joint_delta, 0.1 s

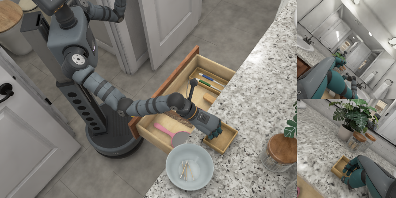R joints 51 37 8 69 17 -81 15, 569 -480 248, 18 5 -98, 80 -59 12, 9, tips 15 35 125, 22 60 126, 4 58 125, -12 55 121, -28 57 110. L joints 36 27 13 128 98 -67 67, 351 80 525, -22 -97 4, -94 20 -28, 96, tips 15 12 123, 21 -106 124, 4 -106 125, -13 -107 122, -28 -104 102. Torso joints 668. Camera 396 -881 1158, -5 54 -84, 98 -11 -14

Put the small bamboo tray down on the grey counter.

R500507506567496467514527t500484500i500515500m500513500r500515500l499517500 L500500500501500500500500
